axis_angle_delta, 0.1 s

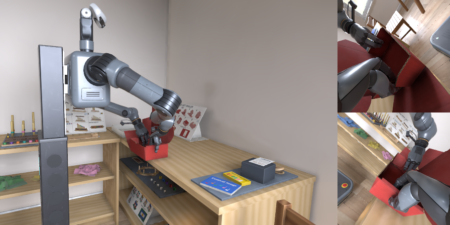R 425 -13 817, 1 1 -100, -3 100 1, 6, tips 16 36 122, 25 59 124, 6 59 123, -14 43 56. L 449 200 804, 34 16 -93, -9 99 13, 0, tips 17 -38 123, 24 -55 125, 6 -54 124, -14 -43 57. Base. Camera -182 -1169 1216, 51 85 -13, 86 -51 3

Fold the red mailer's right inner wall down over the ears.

right position: -0.1 -0.2 -0.9; rotation: -0.34 0.92 -0.20 1.0; gripper: 0.0; thumb: 0.2 1.0 -0.3; index: 0.0 -0.3 -0.1; middle: 0.0 -0.3 -0.1; ring: 0.0 0.0 0.1
left position: 0.0 0.0 -0.4; rotation: 0.03 1.00 -0.08 0.5; gripper: 0.2; thumb: 0.0 0.1 0.0; index: 0.0 -0.2 0.0; middle: 0.0 -0.2 0.0; ring: 0.0 0.0 0.0
base: 0.0 0.0 0.0
